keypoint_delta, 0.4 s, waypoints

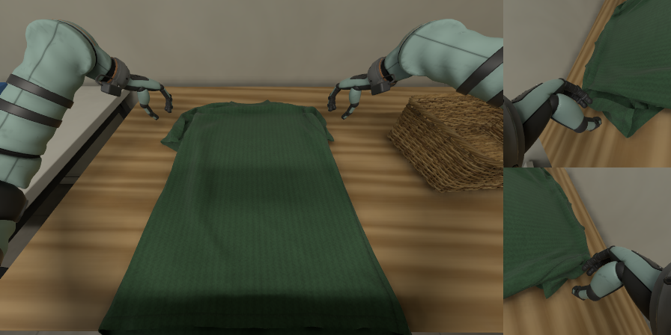R 247 278 425, 0 100 0, -48 0 88, 33, tips 13 17 104, 18 62 106, 3 62 105. L -255 278 420, 0 100 0, -56 0 -83, 29, tips 13 -20 104, 18 -60 105, 3 -62 105. Base. Head 0 30. Camera 361, 0 78 62, 100 0 0

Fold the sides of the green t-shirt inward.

R494531488484499499512499500t500500501i500499500m500499500 L506531488503499493497499507t499503501i500499501m500501501 B500500500 E500501
